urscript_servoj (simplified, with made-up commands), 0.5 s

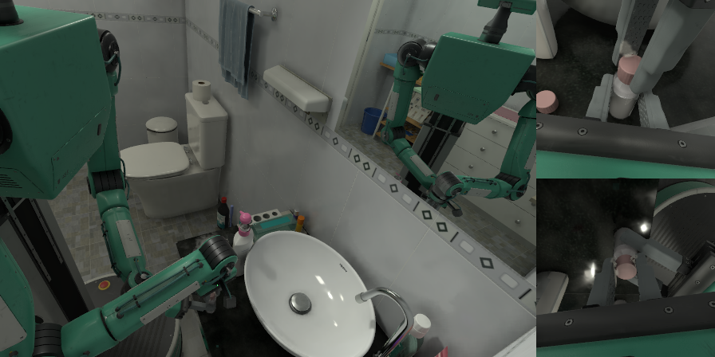R joints 10 14 -34 102 25 -102 90, 435 -105 83, -8 10 -99, -79 -62 0, 23. L joints -3 -6 -57 75 -75 -62 89, 433 -103 46, 91 8 -41, 9 -100 -1, 29. Torso joints 739. Base. Camera 487 -559 852, 10 80 -60, 99 -3 13
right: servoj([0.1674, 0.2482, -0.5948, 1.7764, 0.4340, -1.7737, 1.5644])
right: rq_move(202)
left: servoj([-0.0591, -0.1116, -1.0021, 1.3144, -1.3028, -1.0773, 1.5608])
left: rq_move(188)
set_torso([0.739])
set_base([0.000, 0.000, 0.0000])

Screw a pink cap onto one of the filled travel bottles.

right: servoj([0.0954, 0.1802, -0.4979, 1.8084, 0.3255, -1.7556, 1.8720])
right: rq_move(225)
left: servoj([-0.0622, -0.1149, -1.0061, 1.3107, -1.3067, -1.0815, 1.5635])
left: rq_move(208)
set_base([0.000, 0.000, -0.0005])
